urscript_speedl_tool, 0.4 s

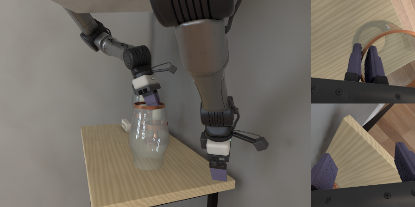R 190 259 584, 22 91 36, -32 41 -85, 94. L -1 130 729, 36 92 -14, -37 0 -93, 10. Base. Camera 351, 0 16 99, 100 -2 0

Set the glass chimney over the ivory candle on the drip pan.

speedl(in_tool([0.000, 0.000, 0.000, 0.00, 0.00, 0.00]), a=5) # right
rq_move(0) # right
speedl(in_tool([-0.006, -0.183, -0.198, 0.29, 0.00, -0.72]), a=5) # left
rq_move(255) # left
set_base([0.000, 0.000, 0.000])
